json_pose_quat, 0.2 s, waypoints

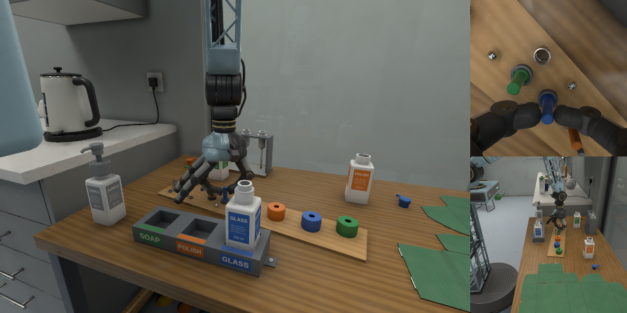R 663 33 38, 0 0 -100, -57 82 0, 12, tips 0 -20 158, 30 125 157, 0 15 160, -30 124 157. Base. Camera 130 -193 339, 89 33 -32, 35 -94 0
{"arm": {"position": [0.663, 0.033, 0.038], "rotation": [0.002, -0.297, 0.955, 0.001], "gripper": 0.012, "thumb": [0.000, -0.020, 0.158], "index": [0.030, 0.125, 0.157], "middle": [0.000, 0.015, 0.160], "ring": [-0.030, 0.124, 0.157]}, "base": [0.000, 0.000, 0.000]}

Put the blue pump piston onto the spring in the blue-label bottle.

{"arm": {"position": [0.662, 0.033, 0.039], "rotation": [0.003, -0.294, 0.956, -0.001], "gripper": 0.004, "thumb": [0.000, -0.016, 0.158], "index": [0.030, 0.124, 0.157], "middle": [0.000, 0.010, 0.160], "ring": [-0.030, 0.124, 0.158]}}
